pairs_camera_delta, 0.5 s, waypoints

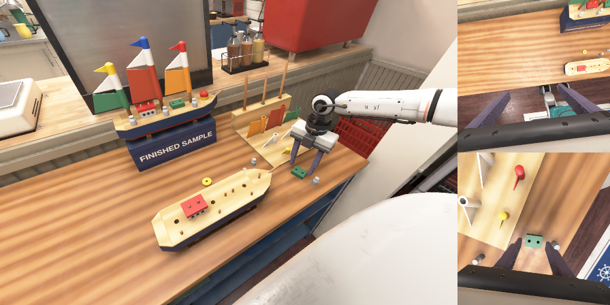R 266 50 686, 1 72 69, 74 46 -49, 63. L -422 -35 79, 0 72 70, 84 -37 38, 128. Base. Head -32 44. Camera 547, 0 -72 -69

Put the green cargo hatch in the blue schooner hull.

R: position x=+0 y=+21 z=+20 rotation rx=+0.1 ry=-0.4 rz=+0.3 | L: position x=+0 y=+0 z=+0 | head pan=+0.2 tilt=-0.1
